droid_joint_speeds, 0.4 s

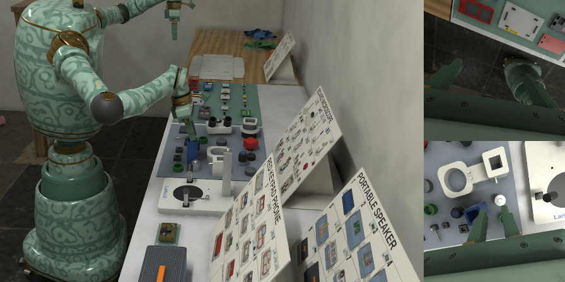R joints 65 62 -62 119 95 -105 93, 481 -300 133, 27 -3 -96, -13 -99 0, 26. L joints 74 72 -39 100 158 -161 95, 437 457 294, 0 0 -100, 0 -100 0, 110. Torso joints 286. Base. Camera 388 -1740 826, 10 89 -44, 99 -10 3

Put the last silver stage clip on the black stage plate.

[0.16, -0.72, -0.38, 0.07, -0.11, -0.43, 0.93, 0.77, 0.00, 0.00, 0.00, 0.00, 0.00, 0.00, 0.00, 0.00, 0.000, 0.000, 0.000, 0.000]
